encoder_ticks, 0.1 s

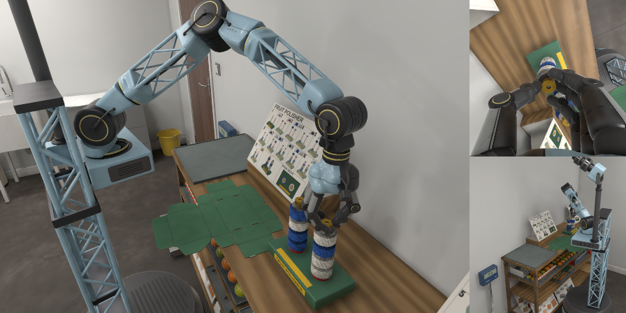R joints 33 52 -48 83 41 64 130, 432 -675 238, 0 0 -100, -79 62 0, 26, tips 0 -23 176, 30 9 175, 0 26 179, -30 9 176. Torso joints 630. Base. Camera -86 -1053 740, 48 75 -45, 83 -56 -5
2419,2645,1502,2987,2515,2772,3529,26,0,-23,176,30,9,175,0,26,179,-30,9,176,630,0,0,2048

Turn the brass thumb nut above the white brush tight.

2430,2635,1523,2989,2495,2762,3437,27,0,-24,176,30,11,175,0,27,179,-30,11,176,630,0,0,2048
